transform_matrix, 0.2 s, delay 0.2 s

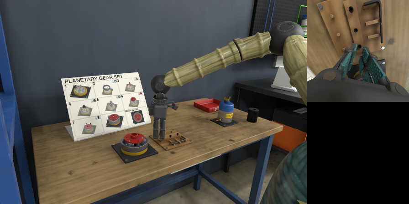R 743 -156 44, 0 0 -100, -83 56 0, 18. Base. Camera 66 376 473, 77 -56 -31, -58 -81 3
matrix: -0.564 -0.826 -0.003 0.743 -0.826 0.564 0.000 -0.156 0.002 0.003 -1.000 0.044; gripper: 0.018
base: 0.000 0.000 0.000

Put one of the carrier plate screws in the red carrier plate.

matrix: -0.564 -0.826 -0.003 0.744 -0.826 0.564 -0.001 -0.156 0.002 0.002 -1.000 0.037
